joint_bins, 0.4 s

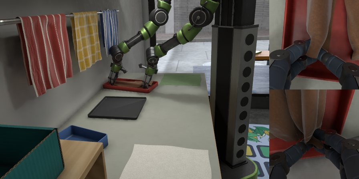R joints 12 19 43 -40 -72 -33, 554 -401 38, 32 -16 -93, 70 71 12, 0, tips 0 -6 146, 12 6 147, -12 6 147. L joints -51 19 42 49 -50 57, 382 -217 34, 27 -21 -94, -72 -69 -5, 0, tips 0 6 146, 12 -5 149, -12 -1 146. Torso joints 831. Base. Camera 951 1105 515, -33 -89 -33, -93 37 -6

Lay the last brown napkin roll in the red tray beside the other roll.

128 127 128 128 129 128 0 128 128 128 128 128 128 128 128 128 127 128 127 127 129 129 0 128 128 128 128 128 128 128 128 128 128 128 128 128
